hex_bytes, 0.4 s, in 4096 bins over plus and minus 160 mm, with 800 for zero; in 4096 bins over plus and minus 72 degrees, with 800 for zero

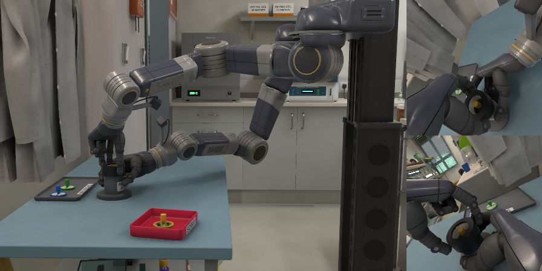R -236 293 1231, -33 42 -84, -93 0 36, 51, tips 17 10 124, 24 76 125, 6 76 124, -10 43 56, -22 42 51. L -236 254 1226, 0 100 0, 52 0 -85, 58, tips 21 -10 125, 23 -84 126, 5 -81 125, -10 -43 56, -22 -42 51. Base. Camera 331, 0 14 99, 100 0 0

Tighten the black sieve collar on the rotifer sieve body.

7C87F57058008008003787F17A88018018B68028008AA8138027DA85F7FA7E68387FE80474D8047F878F2E07C085B7FC80179A80380D78080080381686E80681984D800800800
